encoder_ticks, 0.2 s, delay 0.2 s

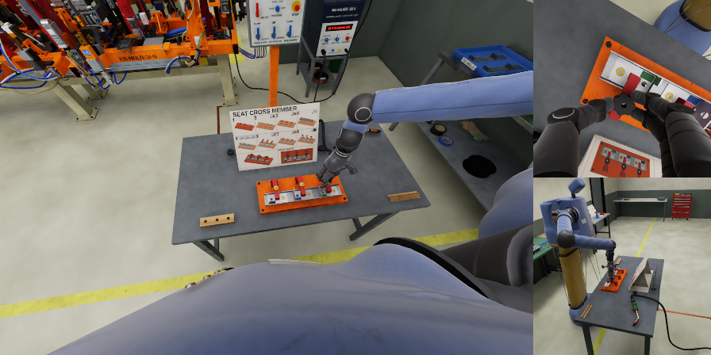R joints 89 61 -115 125 -68 -15 37, 536 -359 102, -1 0 -100, -39 92 1, 24, tips 0 -23 176, 15 23 178, -15 24 178. Torso joints 861. Base. Head -8 58. Camera 123 -19 842, 52 -7 -85, -14 -99 -1
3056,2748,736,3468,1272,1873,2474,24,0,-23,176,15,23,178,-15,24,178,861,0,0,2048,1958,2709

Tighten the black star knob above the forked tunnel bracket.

3031,2753,767,3467,1260,1871,2990,10,0,-7,168,15,8,172,-15,10,172,863,0,0,2048,1958,2708
